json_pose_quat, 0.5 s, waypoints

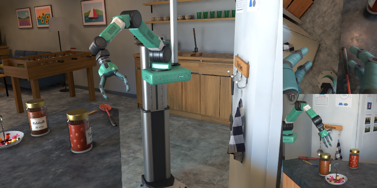R 552 -409 157, 48 21 -85, -7 -96 -28, 94, tips 19 -57 147, 18 53 147, -18 53 147, -18 -53 147. Camera 1779 -641 484, -93 27 -26, 29 96 -5
{"arm": {"position": [0.552, -0.409, 0.157], "rotation": [0.126, -0.960, 0.070, -0.240], "gripper": 0.094, "thumb": [0.019, -0.057, 0.147], "index": [0.018, 0.053, 0.147], "middle": [-0.018, 0.053, 0.147], "ring": [-0.018, -0.053, 0.147]}}

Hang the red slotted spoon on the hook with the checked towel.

{"arm": {"position": [0.541, -0.422, 0.111], "rotation": [0.060, -0.991, 0.044, -0.114], "gripper": 0.058, "thumb": [0.019, -0.041, 0.147], "index": [0.018, 0.030, 0.147], "middle": [-0.018, 0.030, 0.147], "ring": [-0.018, -0.031, 0.147]}}
